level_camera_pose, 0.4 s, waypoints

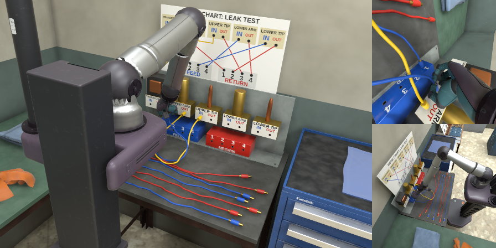R -30 681 1371, 50 68 53, -86 31 41, 0, tips 19 36 105, 23 55 106, 7 43 72, -10 40 63, -21 39 57. Base. Camera 802, 2 47 88, 100 -5 0
R492670593550568553414531541000t500500500i500500500m500500500r500500500l500500500 B500500500

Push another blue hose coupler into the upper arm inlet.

R493670594550568553414531541000t500504499i497496499m500500495r500500495l500501496
